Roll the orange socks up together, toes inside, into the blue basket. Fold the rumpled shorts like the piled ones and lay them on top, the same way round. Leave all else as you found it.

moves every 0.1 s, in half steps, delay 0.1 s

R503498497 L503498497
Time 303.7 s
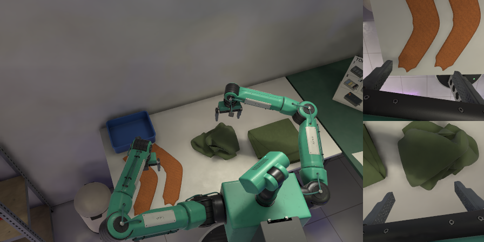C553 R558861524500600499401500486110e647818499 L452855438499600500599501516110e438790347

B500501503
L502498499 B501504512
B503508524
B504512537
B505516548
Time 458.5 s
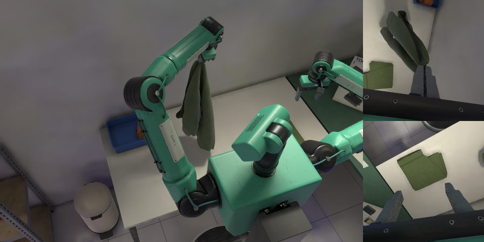C553 R634778488500600500400500494077e711755449 L515735505488594532468466588002e469681410

hold
hold
hold
hold
hold
hold
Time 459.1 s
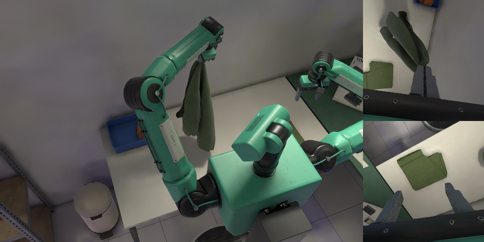C553 R634778488500600500400500494077e711755449 L515735505488594532468466588002e469681410

hold
hold
hold
hold
hold
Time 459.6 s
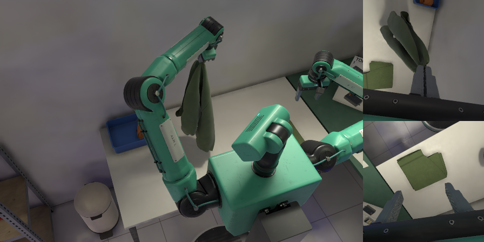C553 R634778488500600500400500494077e711755449 L515735505488594532468466588002e469681410

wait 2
R494500500497502503511 L499496496498504501500
R488506502494504502500 L499496493498512504500
R483510504490506503500 L501498492498520507500
R478514508488508505500 L499498490498524507500
R475514508487508506500 L501496489496528508500
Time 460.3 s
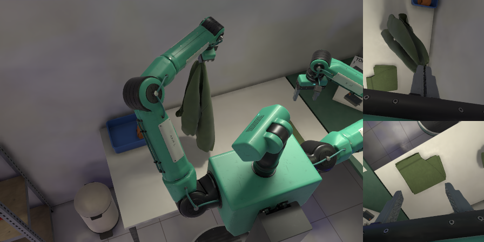C553 R631780490497600493400497498078e710754451 L515735505488594532480466592002e468682410

R475516508485508507500 L501496489498528510500
R475516508485508507500 L501496489498528510500
R478514508485508504500 L502496487498528510500
R477514509485508504500 L501496489495528510500e498504507
R475514508487508506500 L502498490495528510500e500504506
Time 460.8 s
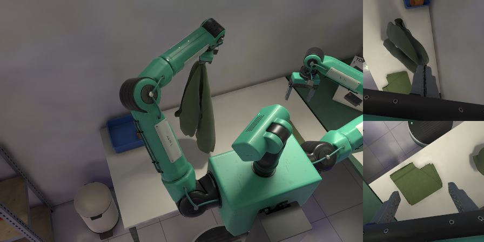C553 R626784493492598481400493505088e708752455 L516734503488594532505468595002e466683411

R475516508487508506500 L502498490496528508500e498506507
R477514509487508506500 L502498487498528510500
R477514509487508506500 L501496489498528510500
R475514508487508506500 L501496489495528510500
R474514509485508504500 L501496489496528508500
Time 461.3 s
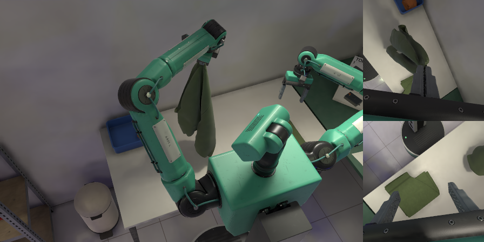C553 R619789496484594469402488514088e704750461 L517735501488594532534474590002e464684411

R477514509484508506500 L501496492496528508500
R477514509485508507500 L499496490498528510500
R477512509487508506500 L501496489496528511500
R475512508487508506500 L502498487496526511500e500502506
R474514509487508506500 L502498487496528508500e500502506
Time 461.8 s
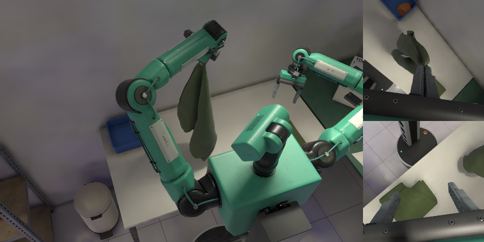C553 R613793500477588458404485523088e700749466 L517734499487594532557481580002e462686412

R477514509487508506500 L502496490496528508500
R477514509485508504500 L501496489496528508500
R475514511485508504500e480492522 L501496489496528508500
R474514509487508506500e480494522 L501498489498528510500
R474512509487508506500 L501496489498528510500
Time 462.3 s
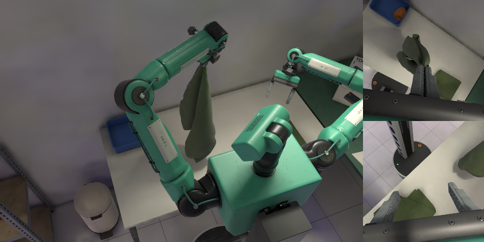C553 R608797503470581449406484531088e696749471 L518734498488594532575487565002e460687412

R477512509487508506500 L501496489496528511500
R477512509487508506500 L501498489495528510500
R477512509485508507500 L502498490496528508500
R475512511484508506500 L502496490496526508500
R475512511485508504500 L501496489498526510500
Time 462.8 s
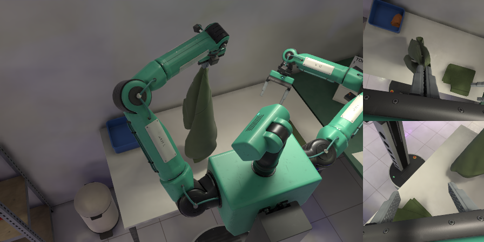C553 R601801507461570441410484541088e691750477 L519734496488594532591497542002e458688414

R475512511487508506500 L501496489498528510500e501504504
R475514511487508506500 L501496489496528508500e500504503
R477512509485508504500 L501496489495528510500
R476512512485508504500 L501498489496528511500
R475512511487508506500 L502498490498528510500
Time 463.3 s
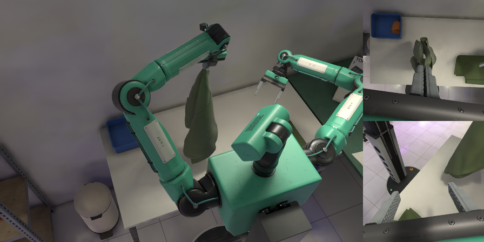C553 R595805511453560435414486549088e686753482 L520734494488594532598507517002e458689414

R475512511487508506500 L502498490496528508500
R475512511487508506500 L501496489496528508500
R475512511487508506500 L501496489498528510500
R475512511485508504500e474510519 L501496489498528510500
R476514512484508506500e473512520 L501498489495528510500e500504506
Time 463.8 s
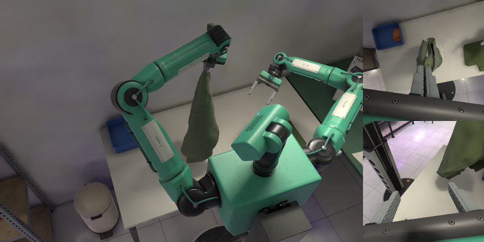C553 R589809514446549432418488557088e680757487 L521734493488594532598515492002e456691415

R476512512485508507500 L501498489495528510500
R476512512487508506500 L501496489498528510500
R476512512485508504500 L501498489498526510500
R475512511485508504500 L501496489496528508500
R475512511487508506500 L502496490495528510500
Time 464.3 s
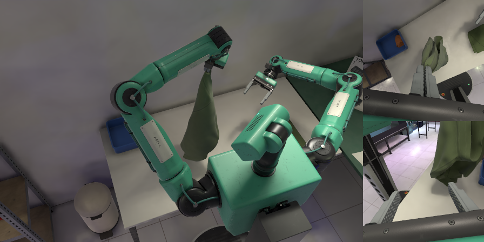C553 R583813519438536430423492564088e675762491 L521734491488594532592523467002e455692416

R476512512487510506500 L502496490496528511500
R476512512485510504500 L502498490498528510500e501504504
R476512512485508504500 L501498489498528510500e497504503
R476512512487508506500 L500496487496528508500e497506505
R476510512487508506500 L501496489496526508500
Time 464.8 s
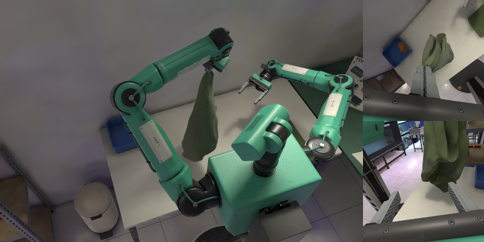C553 R577817523432524431429497570088e669768494 L522734489488594532578529444002e454693416

R479510510488506505500 L501498492496522508500
R484506506491504502500 L501498492498516507500
R493502501496504501500
R497498497
L499496496500502500500
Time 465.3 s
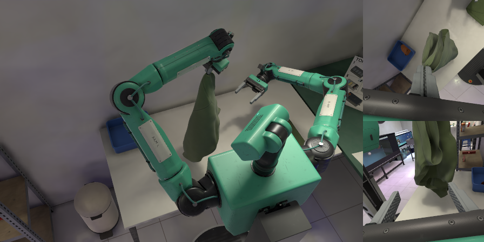C553 R574819525428518432431500573088e667771495 L522734488488594532569531435002e454694417

L499496496
hold
hold
hold
hold
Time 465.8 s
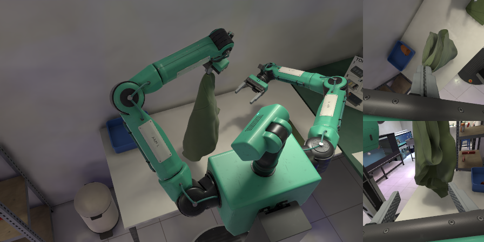C553 R574819525428518432431500573088e667771495 L522734489488594532569531434002e454694417

L499498493
hold
hold
hold
hold
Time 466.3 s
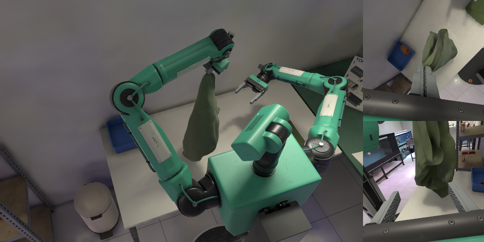C553 R574819525428518432431500573088e667771495 L522734488488594532569531434002e454694417

hold
hold
hold
hold
hold
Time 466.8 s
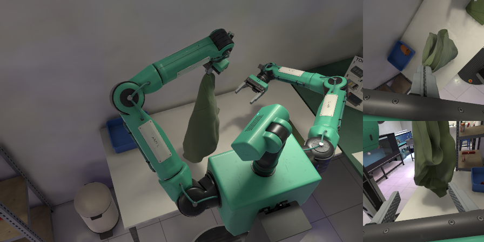C553 R574819525428518432431500573088e667771495 L522734488488594532569531434002e454694417

hold
hold
hold
hold
hold
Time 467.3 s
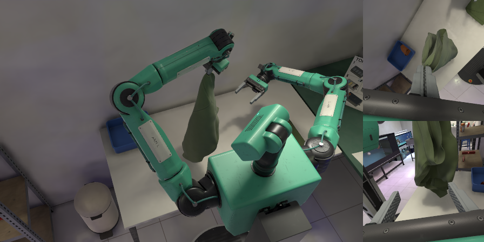C553 R574819525428518432431500573088e667771495 L522734488488594532569531434002e454694417

hold
hold
hold
hold
hold
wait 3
